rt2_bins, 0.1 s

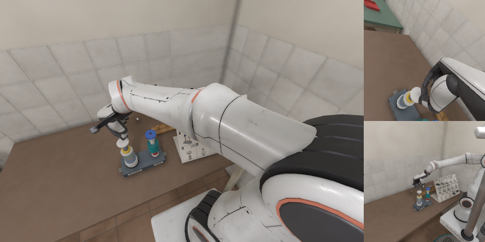R 482 214 247, 0 1 -100, 87 49 0, 0, tips 24 57 155, 27 74 157, 9 62 97, -14 58 87, -31 57 78. Base. Camera 15 125 737, 64 -28 -71, -40 -92 0

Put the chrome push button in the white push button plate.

0 137 126 133 123 126 126 255 128 127 127 128 128 128 128 128 128 128 128 128 128 128 128 128 128 128
